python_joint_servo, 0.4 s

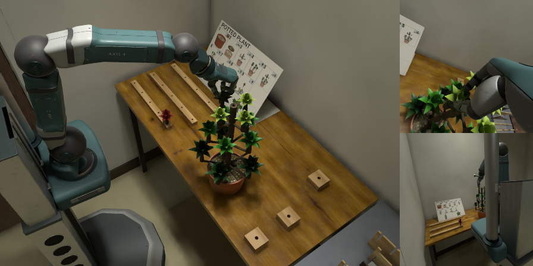R joints 17 -2 103 42 4, 539 -128 1187, 2 4 -100, 94 -35 0, 7, tips 16 32 124, 15 63 125, 7 45 62. Torso joints 598. Base. Camera 104 -806 1976, 29 56 -77, 88 -47 0
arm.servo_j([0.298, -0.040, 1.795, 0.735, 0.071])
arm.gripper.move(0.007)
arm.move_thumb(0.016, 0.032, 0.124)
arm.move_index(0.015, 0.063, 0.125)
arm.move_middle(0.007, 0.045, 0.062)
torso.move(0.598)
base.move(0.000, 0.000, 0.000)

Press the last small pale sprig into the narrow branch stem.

arm.servo_j([0.299, -0.041, 1.790, 0.739, 0.070])
arm.gripper.move(0.016)
arm.move_thumb(0.016, 0.023, 0.124)
arm.move_index(0.015, 0.071, 0.125)
arm.move_middle(0.007, 0.044, 0.064)
